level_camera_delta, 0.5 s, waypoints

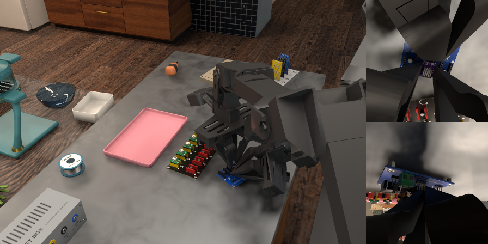R 85 530 557, -75 62 24, -13 22 -97, 0. L 80 518 583, 4 100 -5, -78 0 -62, 14. Camera 550, -3 58 81, 100 5 0

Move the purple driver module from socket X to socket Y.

R500500500 L500505500502500500490
